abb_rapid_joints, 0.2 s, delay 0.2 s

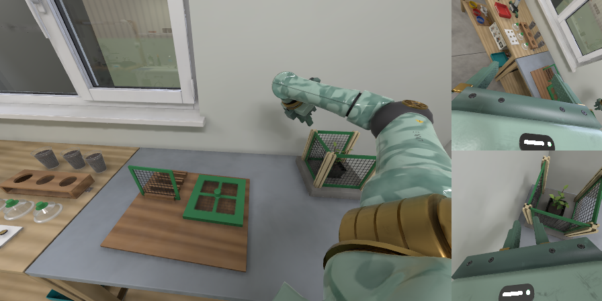R joints 132 83 -116 88 106 -142 -24, 389 -696 248, -24 -65 -72, -95 30 4, 26. L joints 3 71 87 143 -112 123 17, 302 364 425, 84 -22 -50, 1 -91 42, 110. Torso joints 252. Base. Head -42 35. Camera 168 -59 523, 60 -55 -58, -67 -74 0
T_ROB_R: MoveAbsJ [132.3,83.5,-115.7,87.7,105.8,-142.0,-23.9], vmax, fine, tool0;
T_ROB_R: g_MoveTo 26.1;
T_ROB_L: MoveAbsJ [3.2,71.0,87.3,142.8,-111.6,123.3,17.0], vmax, fine, tool0;
T_ROB_L: g_MoveTo 110.0;
Set_torso [252.2];
Set_base [0.0,0.0,0.0];
Set_head [-42.4,35.2];

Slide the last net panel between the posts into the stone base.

T_ROB_R: MoveAbsJ [131.3,83.3,-112.9,100.9,106.2,-140.3,-29.3], vmax, fine, tool0;
Set_base [-0.1,-0.2,0.0];
